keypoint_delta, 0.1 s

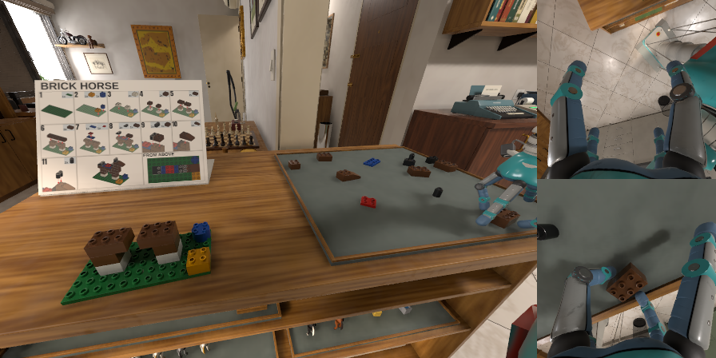R 477 242 312, -1 100 1, 39 1 -92, 42, tips 0 -28 123, 96 0 109, 0 28 123, -94 0 110. L -399 -209 -93, 1 100 0, 82 0 58, 126, tips 0 73 123, 73 0 123, 0 -73 123, -73 0 123. Base. Head -35 28. Camera 1099, 0 46 89, 100 0 0

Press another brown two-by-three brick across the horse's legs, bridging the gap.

R500501500t500500500i499500500m500500500r498500498 L500500500 B500500500 E500500
